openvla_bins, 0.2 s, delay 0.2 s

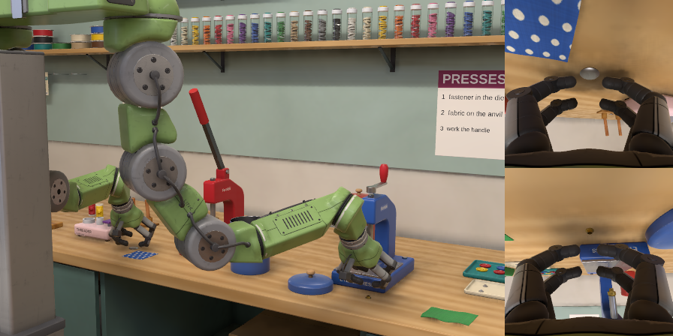R 277 258 1476, 36 69 64, -83 -9 55, 21, tips 18 -19 131, 18 19 131, -18 19 131, -18 -19 131. L -350 222 1914, 13 74 65, -97 -4 24, 33, tips 18 25 130, 18 -25 130, -18 -24 131, -18 24 131. Camera 511, 0 -99 -14

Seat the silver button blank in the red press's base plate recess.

128 128 128 128 128 128 44 128 128 128 128 128 128 128 128 128 128 128 128 128 129 128 128 128 128 67 128 128 128 128 128 128 128 128 128 128 128 128
